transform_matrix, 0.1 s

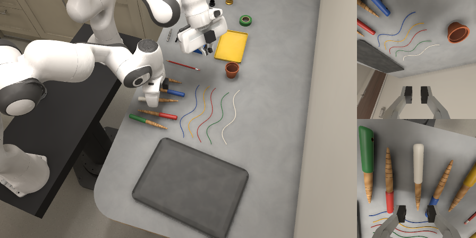R 437 129 80, -1 0 -100, -28 96 0, 34. L 605 275 239, 39 -31 -87, 52 85 -6, 14. Camera 846 -472 1124, -23 43 -87, 92 38 -6
right matrix: -0.960 -0.280 -0.007 0.437 -0.280 0.960 -0.001 0.129 0.007 0.001 -1.000 0.080; gripper: 0.034
left matrix: -0.755 0.524 0.395 0.605 0.428 0.849 -0.308 0.275 -0.497 -0.063 -0.865 0.239; gripper: 0.014

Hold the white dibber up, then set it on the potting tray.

right matrix: -0.961 -0.275 -0.004 0.437 -0.275 0.961 0.005 0.132 0.002 0.006 -1.000 0.075
left matrix: -0.556 0.706 0.439 0.629 0.631 0.702 -0.330 0.271 -0.541 0.094 -0.836 0.231
